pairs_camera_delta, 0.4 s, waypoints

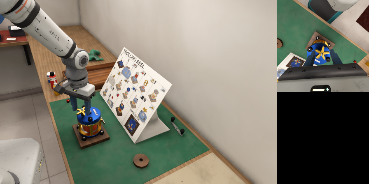R -227 70 774, -7 83 56, -92 -27 28, 51. Base. Camera 1450, 7 -83 -55

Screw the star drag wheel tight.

position x=+0 y=+0 z=+0 rotation rx=+0.1 ry=-0.7 rz=-0.5 grip=+21
